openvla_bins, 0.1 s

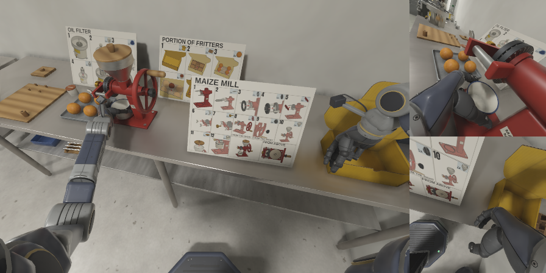R 385 85 528, -29 91 31, 41 -17 89, 42, tips 15 18 124, 24 75 125, 6 76 125, -10 40 66, -21 39 59. L -399 -135 824, 37 -32 87, 91 32 -27, 96, tips 15 9 124, 23 -103 125, 6 -103 125, -10 -40 65, -22 -39 59. Base. Head 0 50. Camera 1423, 0 -64 -77

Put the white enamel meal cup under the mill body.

128 128 128 128 128 128 113 128 128 128 128 128 128 128 128 128 128 128 128 128 128 128 126 131 125 128 128 128 255 128 128 128 128 128 128 128 128 128 128 128 128 128 128 128 128 128 128 128 128
